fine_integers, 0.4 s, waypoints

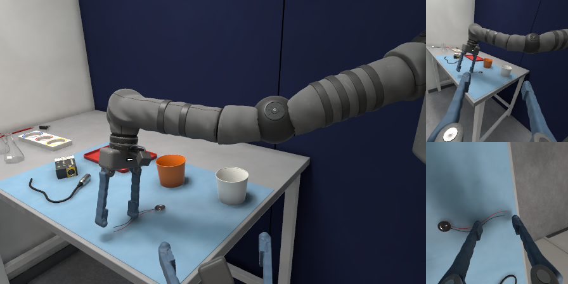R 730 -106 37, 9 26 -96, 46 85 27, 74. L 455 137 167, 27 -96 -7, -96 -27 2, 124. Camera 399 485 464, 15 -92 -36, -99 -16 -1
72997,-10615,3664,7446,29994,4317,7396,45520,13729,16719,14735,-11025,13507,12400

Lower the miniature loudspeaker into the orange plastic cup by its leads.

72852,-10350,6154,13788,29235,7629,7396,45521,13722,16716,14735,-11024,13506,12400
